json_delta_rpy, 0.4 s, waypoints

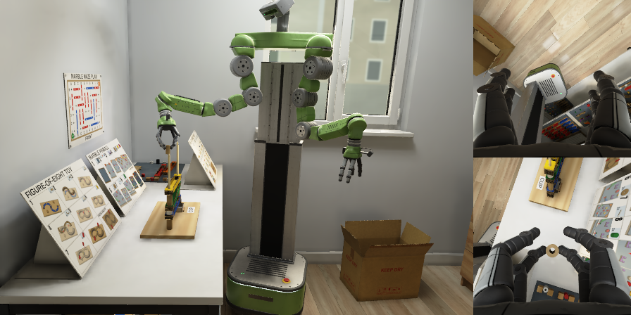R 353 -490 1015, 43 30 -85, 58 -82 0, 36, tips 18 -26 147, 18 26 146, -18 17 149, -18 -16 149. L 246 397 921, 0 0 -100, 91 -41 0, 126, tips 18 74 147, 18 -74 147, -18 -74 147, -18 74 147. Base. Camera 1919 273 1350, -94 -25 -22, -26 96 4

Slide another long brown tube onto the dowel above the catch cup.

{"right": {"position": {"x": 87.2, "y": 50.2, "z": 72.1}, "rotation": {"roll": 0.3, "pitch": -0.4, "yaw": -2.8}, "grip": 0.29, "thumb": {"thumb_x": 0.0, "thumb_y": 0.5, "thumb_z": -0.8}, "index": {"index_x": 0.0, "index_y": 0.6, "index_z": 0.3}, "middle": {"middle_x": 0.0, "middle_y": -12.3, "middle_z": -3.9}, "ring": {"ring_x": 0.0, "ring_y": 11.7, "ring_z": -3.6}}, "left": {"rotation": {"roll": -0.1, "pitch": 0.0, "yaw": 0.0}}, "base": {"forward": 0.1, "left": 0.0, "turn_left": 0.0}}
